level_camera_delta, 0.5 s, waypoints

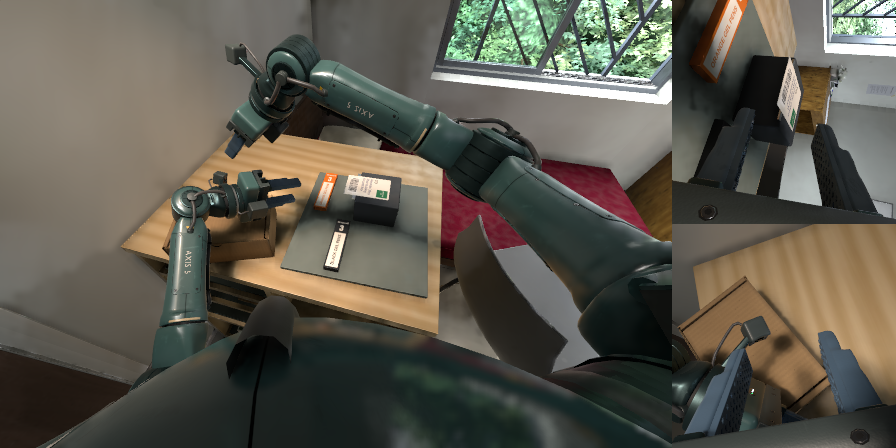R -188 289 450, -62 74 25, 37 0 93, 50. L -102 407 439, 79 30 53, 37 -93 -2, 43. Base. Head -12 50. Camera 540, 0 77 64, 100 0 0

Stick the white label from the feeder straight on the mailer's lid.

R500500500 L592539543502499497500 B500500500
